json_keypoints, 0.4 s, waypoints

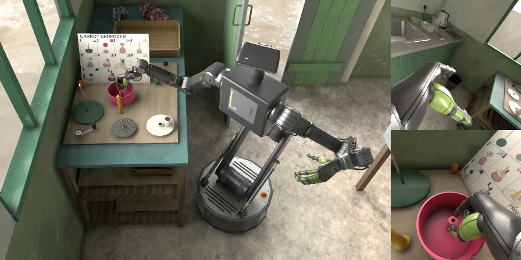R 296 -713 76, 37 6 -93, 14 -99 -1, 6, tips 15 32 124, 15 62 125, 7 44 66, -9 40 58, -21 40 53. L 231 414 377, 12 -86 -50, -99 -14 1, 96, tips 15 12 123, 21 -106 124, 4 -106 125, -13 -107 122, -28 -104 102. Base. Camera 1164 634 1575, -49 -42 -77, -68 73 3
{"right": {"points": [251.6, -720.9, 186.7, 294.6, -700.7, 75.8, 298.3, -726.3, 75.6], "thumb": [15.3, 32.4, 123.7], "index": [15.3, 62.4, 124.8], "middle": [6.6, 44.2, 65.9], "ring": [-9.5, 40.1, 58.2], "little": [-21.1, 39.6, 53.2]}, "left": {"points": [217.3, 517.0, 437.4, 173.9, 405.9, 377.8, 288.7, 422.1, 376.8], "thumb": [15.0, 12.0, 123.1], "index": [21.1, -105.7, 124.2], "middle": [4.0, -106.2, 125.3], "ring": [-12.6, -106.9, 121.5], "little": [-28.1, -104.4, 102.2]}, "base": [0.0, 0.0, 0.000]}

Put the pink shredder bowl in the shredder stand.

{"right": {"points": [274.1, -734.4, 245.8, 318.4, -718.1, 135.0, 320.8, -738.0, 134.8], "thumb": [16.9, 51.0, 117.4], "index": [18.0, 44.6, 118.6], "middle": [6.6, 45.2, 63.1], "ring": [-10.4, 41.9, 56.2], "little": [-21.1, 40.5, 51.8]}, "left": {"points": [217.3, 517.3, 437.3, 173.8, 406.2, 377.8, 288.6, 422.4, 376.7]}, "base": [-0.1, -0.2, 0.000]}
